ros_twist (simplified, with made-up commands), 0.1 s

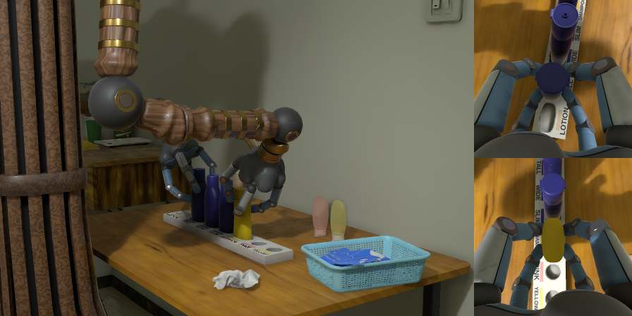R 389 -92 115, -9 64 -77, 78 -43 -45, 42, tips 0 -31 179, 30 2 179, 3 30 179, -30 -2 178. L 357 134 106, 20 -59 -78, -50 -74 44, 52, tips 0 35 178, 33 0 179, 1 -37 178, -33 2 179. Camera -340 -1623 495, 42 90 -15, 91 -42 -1

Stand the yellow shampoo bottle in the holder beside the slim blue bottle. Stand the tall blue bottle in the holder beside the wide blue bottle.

right_twist: {linear: {x: 0.000, y: 0.000, z: 0.000}, angular: {x: 0.00, y: 0.00, z: 0.00}}
right_gripper: {position: 0.048}
right_thumb: {thumb_x: 0.000, thumb_y: -0.043, thumb_z: 0.004}
right_index: {index_x: 0.043, index_y: -0.002, index_z: 0.004}
right_middle: {middle_x: -0.006, middle_y: 0.039, middle_z: 0.004}
right_ring: {ring_x: -0.041, ring_y: 0.005, ring_z: 0.003}
left_twist: {linear: {x: 0.000, y: 0.000, z: 0.000}, angular: {x: 0.00, y: 0.00, z: 0.00}}
left_gripper: {position: 0.058}
left_thumb: {thumb_x: 0.000, thumb_y: 0.045, thumb_z: 0.001}
left_index: {index_x: 0.059, index_y: 0.003, index_z: -0.003}
left_middle: {middle_x: -0.002, middle_y: -0.042, middle_z: 0.000}
left_ring: {ring_x: -0.047, ring_y: 0.000, ring_z: 0.000}
